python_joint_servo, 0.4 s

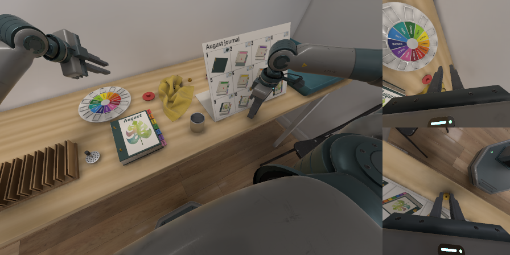R joints 88 89 -93 131 -94 86 -160, 381 -467 16, 0 0 -100, -37 93 0, 20. L joints 75 27 -59 96 62 -74 -48, 762 34 161, 52 -45 -73, 75 -16 64, 22. Torso joints 589. Base. Head -27 54. Camera 120 -34 504, 52 -26 -81, -45 -89 0
right.servo_j([1.528, 1.559, -1.620, 2.293, -1.633, 1.502, -2.788])
right.gripper.move(0.020)
left.servo_j([1.300, 0.474, -1.023, 1.679, 1.089, -1.291, -0.839])
left.gripper.move(0.022)
torso.move(0.589)
base.move(0.000, 0.000, 0.000)
head.move(-0.466, 0.943)

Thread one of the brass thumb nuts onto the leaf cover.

right.servo_j([1.641, 1.531, -1.468, 2.300, -1.454, 1.695, -2.774])
right.gripper.move(0.000)
